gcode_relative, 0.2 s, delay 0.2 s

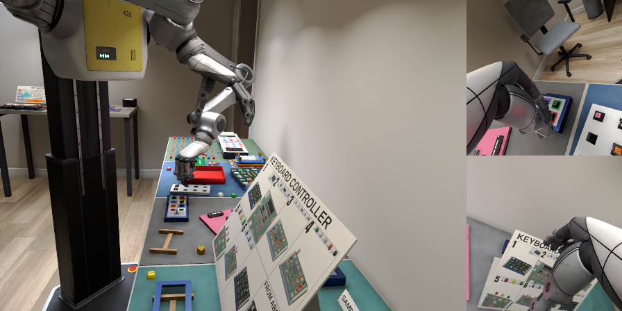R 623 -98 354, 5 2 -100, 91 41 6, 104, tips 9 -10 133, 25 112 135, 7 113 135, -11 113 131. L 345 95 71, 0 -8 -100, 6 99 -8, 0, tips 19 -45 123, 19 -58 124, 7 -49 69, -11 -46 62. Base. Camera 1036 -698 480, -51 81 -28, 84 54 6

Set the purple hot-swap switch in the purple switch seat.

T1 G91 G1 X0.0 Y-0.8 Z0.0
T2 G91 G1 X5.0 Y-20.5 Z-6.7 A-0.3 B-0.1 C-12.7 S0.0
